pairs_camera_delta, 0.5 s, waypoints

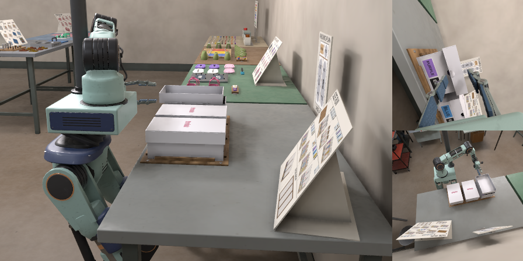R -192 -163 1926, 100 2 -9, 0 -96 -28, 60. Base. Camera 524, 0 -96 -29

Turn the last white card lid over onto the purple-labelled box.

position x=+30 y=+4 z=+1 rotation rx=+0.7 ry=-0.1 rz=+0.3
